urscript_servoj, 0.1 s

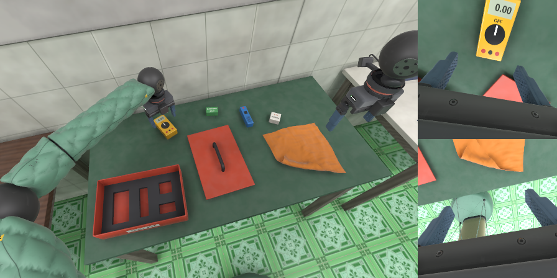R joints -14 130 25 127 125 -73 46, 554 -325 331, 0 0 -100, 0 -100 0, 110. L joints 95 37 -97 85 -86 86 -109, 892 196 114, 0 0 -100, 40 -92 0, 87. Torso joints 559. Base. Camera 305 137 801, 53 -12 -84, -26 -97 -3
servoj([-0.2425, 2.2661, 0.4393, 2.2213, 2.1896, -1.2680, 0.7957]) # right
rq_move(0) # right
servoj([1.6517, 0.6446, -1.7015, 1.4816, -1.5047, 1.4948, -1.9017]) # left
rq_move(54) # left
set_torso([0.559])
set_base([0.000, 0.000, 0.0000])

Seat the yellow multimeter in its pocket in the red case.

servoj([1.6492, 0.6337, -1.7006, 1.4715, -1.5063, 1.4926, -1.8962]) # left
rq_move(38) # left
set_base([0.000, 0.000, -0.0006])
